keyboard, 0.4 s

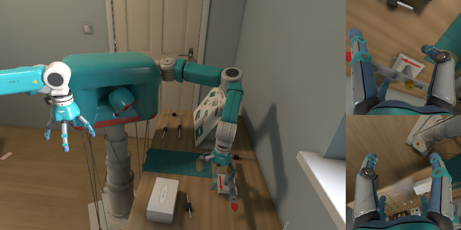R -327 449 634, 0 100 1, 98 0 20, 126, tips 0 -73 123, 72 0 123, 0 72 123, -72 0 123. L 218 659 697, 0 100 0, -93 0 38, 94, tips 0 55 123, 94 0 111, 0 -52 123, -96 0 108. Base. Camera 780, 2 49 87, 100 -5 0

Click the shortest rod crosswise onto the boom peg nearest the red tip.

L> a74 f32 s54 q20 x27 thumb 0 -10 0 middle 0 10 0
